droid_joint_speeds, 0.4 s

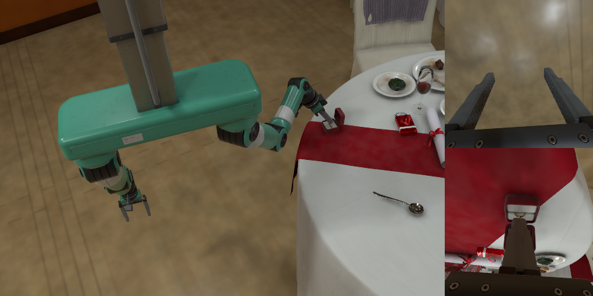R joints 42 36 73 158 86 -134, 332 -615 799, 1 -51 -86, 100 -1 2, 0. L joints 2 27 26 0 -53 -2, 337 211 527, 0 0 -100, 0 100 0, 80. Torso joints 196. Base. Camera -1073 -26 2195, 71 -8 -70, -23 -97 -12

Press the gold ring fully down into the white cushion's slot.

[0.00, -0.01, -0.05, 0.00, -0.05, 0.02, 1.00, 0.00, 0.00, 0.00, 0.00, 0.00, 0.00, 0.00, 0.000, 0.000, 0.000, 0.000]
